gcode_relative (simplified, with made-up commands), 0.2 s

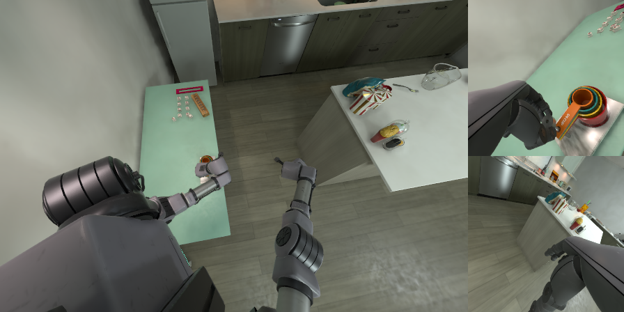R 617 89 207, 0 0 -100, 100 0 0, 96, tips 15 -12 123, 26 105 124, 5 106 125, -16 106 122, -40 102 103. L 228 387 131, 0 0 -100, 69 -73 0, 18, tips 15 -28 124, 22 -61 125, 5 -60 125, -12 -42 56, -28 -40 51. Base. Camera 195 48 1030, 24 33 -92, 81 -59 0

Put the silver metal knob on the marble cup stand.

T2 G91 G1 X0.1 Y-1.2 Z-4.2 A0.0 B0.0 C0.0 S2.8
